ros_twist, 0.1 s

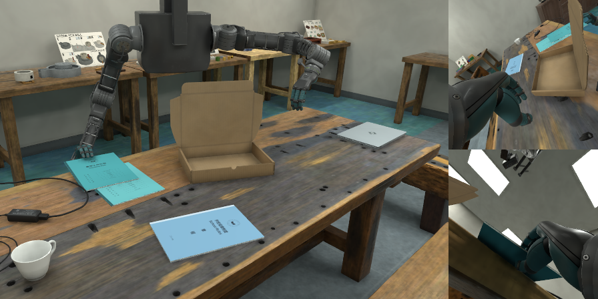R 258 -434 6, 99 17 -1, 1 0 100, 21, tips 15 28 125, 21 64 126, 4 65 125, -12 66 122. L 517 394 252, -1 0 -100, -53 85 0, 34, tips 15 -22 125, 21 -71 126, 4 -71 125, -13 -72 121. Base. Camera 1940 -470 711, -87 33 -38, 35 94 3

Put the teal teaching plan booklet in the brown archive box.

right_twist: {linear: {x: 0.031, y: 0.008, z: 0.000}, angular: {x: 0.00, y: 0.00, z: 0.00}}
right_gripper: {position: 0.014}
right_thumb: {thumb_x: 0.000, thumb_y: 0.000, thumb_z: 0.000}
right_index: {index_x: 0.000, index_y: 0.000, index_z: 0.000}
right_middle: {middle_x: 0.000, middle_y: 0.000, middle_z: 0.000}
right_ring: {ring_x: 0.000, ring_y: -0.013, ring_z: 0.000}
left_twist: {linear: {x: 0.000, y: 0.000, z: 0.000}, angular: {x: 0.00, y: 0.00, z: 0.00}}
left_gripper: {position: 0.033}
left_thumb: {thumb_x: 0.000, thumb_y: 0.000, thumb_z: 0.000}
left_index: {index_x: 0.000, index_y: 0.000, index_z: 0.000}
left_middle: {middle_x: 0.000, middle_y: 0.000, middle_z: 0.000}
left_ring: {ring_x: 0.000, ring_y: 0.000, ring_z: 0.000}
cmd_vel: {linear: {x: 0.000, y: 0.000}, angular: {z: 0.00}}
